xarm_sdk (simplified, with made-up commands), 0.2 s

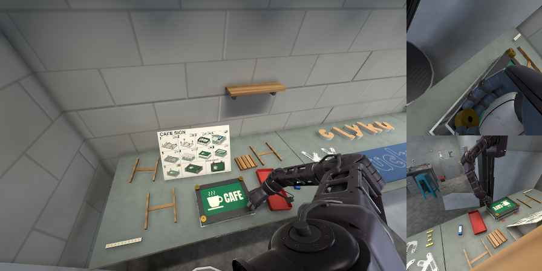R 256 -387 898, 0 0 -100, 9 100 0, 18, tips 14 21 104, 21 52 105, 5 53 105, -8 33 51, -17 33 46. Base. Head -28 42. Camera 123 -44 1607, 66 -34 -67, -47 -89 0
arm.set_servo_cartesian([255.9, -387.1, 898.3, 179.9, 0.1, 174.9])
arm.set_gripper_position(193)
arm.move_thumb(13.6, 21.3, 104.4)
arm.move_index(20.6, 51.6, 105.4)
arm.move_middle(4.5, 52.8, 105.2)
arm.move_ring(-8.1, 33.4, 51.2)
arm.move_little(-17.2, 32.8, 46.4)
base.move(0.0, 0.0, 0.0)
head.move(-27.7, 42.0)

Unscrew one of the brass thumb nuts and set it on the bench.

arm.set_servo_cartesian([255.7, -386.4, 899.7, 179.8, 0.1, 202.2])
arm.set_gripper_position(39)
arm.move_thumb(14.2, 35.8, 100.7)
arm.move_index(18.8, 44.6, 103.2)
arm.move_middle(4.9, 46.2, 102.3)
arm.move_ring(-8.1, 33.5, 49.5)
arm.move_little(-17.4, 33.2, 45.2)
base.move(-0.3, -0.1, 0.0)
